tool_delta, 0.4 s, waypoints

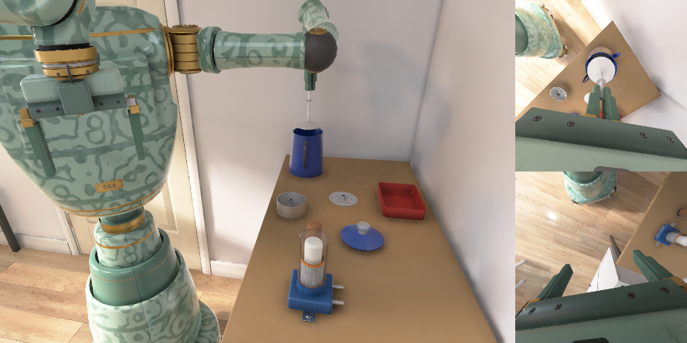R -241 180 422, 0 100 0, 91 0 41, 110. L 165 214 1049, 0 100 1, 91 0 41, 7. Base. Camera 521, -1 44 90, 100 3 0

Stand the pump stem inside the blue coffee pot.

R500500500 L500500601501501500493 B500500500
